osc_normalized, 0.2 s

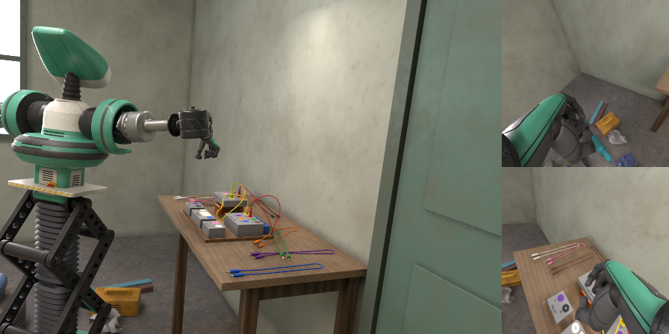R 427 -354 269, 7 28 -96, 97 -25 -1, 10, tips 17 29 106, 18 65 108, 7 44 74, -10 40 66, -21 39 59. L 430 353 278, 7 -29 -95, -97 -25 0, 10, tips 18 -29 106, 18 -64 108, 6 -43 74, -10 -40 66, -21 -39 60. Base. Camera -1186 -1089 545, 94 30 -16, 31 -94 9

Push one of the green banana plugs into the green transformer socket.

[0.000, 0.004, -0.001, 0.000, 0.000, 0.000, 0.79, 0.000, 0.000, 0.000, 0.000, 0.000, 0.000, 0.000, 0.000, 0.000, 0.000, 0.000, 0.000, 0.000, 0.000, 0.000, -0.001, 0.002, 0.000, 0.000, 0.000, 0.000, 0.79, 0.000, 0.000, 0.000, 0.000, 0.000, 0.000, 0.000, 0.000, 0.000, 0.000, 0.000, 0.000, 0.000, 0.000, 0.000, 0.026, -0.088, 0.000]
